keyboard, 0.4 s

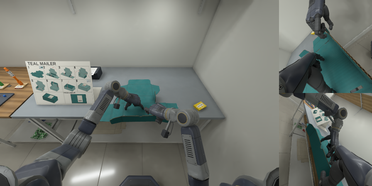R 74 538 337, -11 96 25, -75 -24 61, 30, tips 16 16 107, 16 78 107, 6 44 75, -10 40 67, -21 39 60. L -32 583 432, 1 100 9, -100 1 -3, 73, tips 16 14 121, 15 -104 124, 6 -44 74, -10 -40 66, -22 -39 60. Base. Camera 1396, 0 71 71, 100 0 0

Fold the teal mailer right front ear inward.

R> d13 r41 s20 k2 q2 z34 thumb -1 -26 16 index 0 27 16 L> r4 x15
